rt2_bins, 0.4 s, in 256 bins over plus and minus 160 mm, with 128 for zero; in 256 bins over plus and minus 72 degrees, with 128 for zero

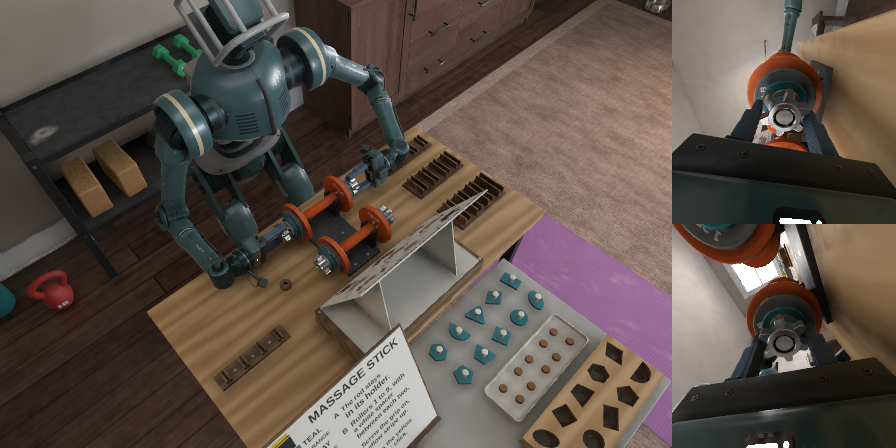R 336 -142 80, 1 100 -1, -21 -1 -98, 54. L 341 135 81, -1 -100 0, 20 0 -98, 55. Base. Camera 1081 -575 1216, -46 40 -79, 68 73 -3

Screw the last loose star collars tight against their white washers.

0 128 128 128 128 131 128 155 128 128 128 128 125 128 152 128 128 128
